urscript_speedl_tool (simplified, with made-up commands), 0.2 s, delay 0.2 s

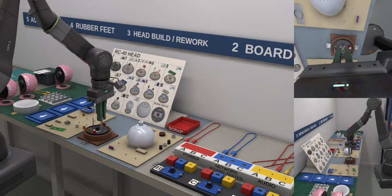R -167 504 1234, 0 100 0, -48 0 -88, 11. Base. Camera 596, 0 33 95, 100 -1 0

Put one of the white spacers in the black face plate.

speedl(in_tool([-0.002, -0.006, 0.095, 0.00, 0.00, 0.00]), a=5)
rq_move(237)
set_base([0.000, 0.000, 0.00])
